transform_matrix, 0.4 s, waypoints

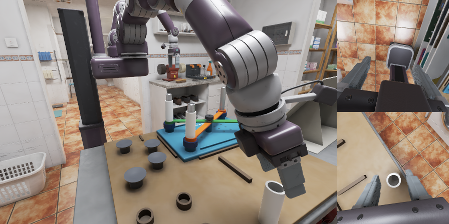R 175 -756 983, 39 -17 -90, -40 -92 0, 54. L 438 180 1137, 0 0 -100, 0 -100 0, 94. Base. Camera -108 -884 1192, 40 86 -32, 90 -43 -2
right matrix: 0.831 -0.396 0.392 0.175 -0.357 -0.918 -0.171 -0.756 0.427 0.002 -0.904 0.983; gripper: 0.054
left matrix: 1.000 0.000 -0.002 0.438 0.000 -1.000 0.001 0.180 -0.002 -0.001 -1.000 1.137; gripper: 0.094
base: 0.000 0.000 0.000

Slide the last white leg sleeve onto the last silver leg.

right matrix: 0.834 -0.388 0.392 0.176 -0.352 -0.922 -0.164 -0.756 0.426 -0.001 -0.905 0.936
left matrix: 1.000 0.000 -0.001 0.438 0.000 -1.000 0.000 0.179 -0.001 0.000 -1.000 1.137
